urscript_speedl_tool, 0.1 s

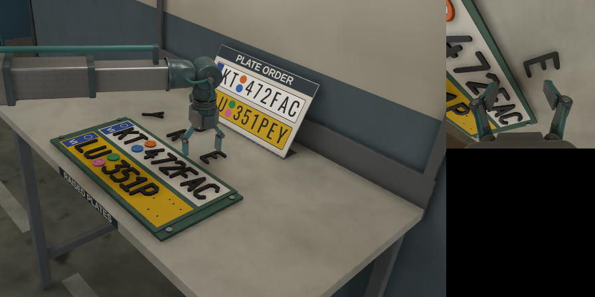R -10 668 1109, 0 100 0, 93 0 38, 83. Camera 710, 4 51 86, 100 -7 0

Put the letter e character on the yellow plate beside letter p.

speedl(in_tool([0.028, 0.096, 0.023, 0.00, -0.02, -0.57]), a=5)
rq_move(33)
